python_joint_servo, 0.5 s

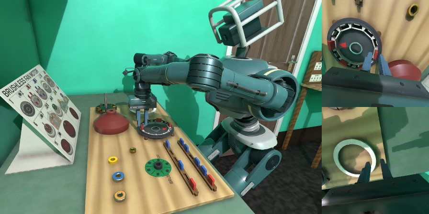R joints 98 74 -91 116 -85 95 -138, 387 -337 78, -1 1 -100, -1 -100 -1, 28. L joints 108 7 -107 86 -71 77 -16, 448 -30 61, 0 0 -100, 100 0 0, 20. Torso joints 267. Base. Camera 611 671 431, -31 -87 -38, -95 31 5
right.servo_j([1.706, 1.296, -1.580, 2.022, -1.476, 1.664, -2.403])
right.gripper.move(0.028)
left.servo_j([1.879, 0.119, -1.874, 1.492, -1.237, 1.341, -0.279])
left.gripper.move(0.020)
torso.move(0.267)
base.move(0.000, 0.000, 0.000)

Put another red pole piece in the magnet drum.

right.servo_j([1.708, 1.296, -1.579, 2.021, -1.475, 1.666, -2.404])
left.servo_j([1.955, 0.411, -1.911, 1.772, -1.254, 1.335, -0.304])
